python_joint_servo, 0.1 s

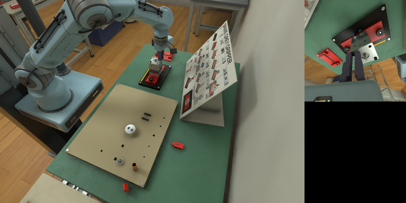R joints -12 46 50 92 -59 71 -109, 469 367 93, 0 0 -100, -31 -95 0, 7. Torso joints 522. Base. Camera 712 -303 602, -26 58 -77, 92 38 -2
arm.servo_j([-0.201, 0.811, 0.869, 1.613, -1.032, 1.235, -1.894])
arm.gripper.move(0.007)
torso.move(0.522)
base.move(0.000, 0.000, 0.000)

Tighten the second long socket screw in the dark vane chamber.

arm.servo_j([-0.243, 0.779, 0.793, 1.616, -0.957, 1.195, -1.490])
arm.gripper.move(0.000)
